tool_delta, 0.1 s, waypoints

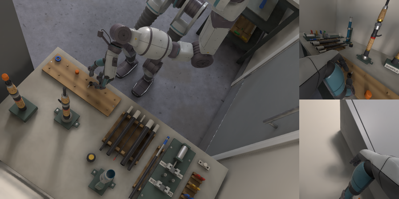R -150 474 575, 21 43 -88, -91 -25 -34, 119, tips 21 -14 152, 30 130 154, 6 130 155. L 31 1190 511, -61 74 -28, -40 3 92, 15, tips 24 -34 133, 26 -83 135, 9 -54 93. Camera 1957, 23 91 34, 97 -25 0

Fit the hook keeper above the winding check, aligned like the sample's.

R500500500500500500500t500500500 L502497504499500501501t500500500i500500500m500500499
